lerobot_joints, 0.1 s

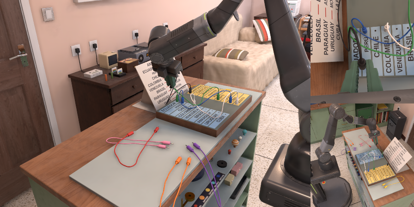R joints -13 36 82 -30 65 116, 605 -39 177, 10 -44 -89, -99 -2 -10, 12. Torso joints 464. Base. Camera 37 799 562, 56 -71 -43, -80 -60 -4
{"j1.pos": -12.6, "j2.pos": 36.0, "j3.pos": 82.1, "j4.pos": -29.7, "j5.pos": 64.9, "j6.pos": 116.1, "grip.pos": 11, "t1.pos": 464.4, "forward.pos": 0.0, "left.pos": 0.0, "turn_left.pos": 0.0}

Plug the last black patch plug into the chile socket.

{"j1.pos": -10.4, "j2.pos": 38.6, "j3.pos": 87.6, "j4.pos": -43.8, "j5.pos": 66.4, "j6.pos": 123.5, "grip.pos": 0, "t1.pos": 464.4, "forward.pos": 0.0, "left.pos": 0.0, "turn_left.pos": 0.0}
